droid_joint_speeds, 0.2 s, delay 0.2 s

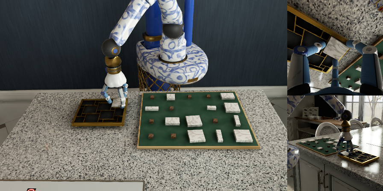R joints 34 34 -29 107 24 44 -145, 303 -378 37, 1 0 -100, 37 93 0, 64, tips 0 -37 146, 36 20 146, -36 21 147. Torso joints 523. Base. Camera 1227 -547 694, -79 25 -56, 33 94 -5

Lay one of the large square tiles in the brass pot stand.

[0.00, 0.00, 0.00, 0.00, 0.00, 0.00, 0.00, 0.46, 0.000, 0.000, 0.000, 0.008, 0.005, 0.000, 0.006, -0.004, -0.005, 0.000, 0.000, 0.000, 0.00]
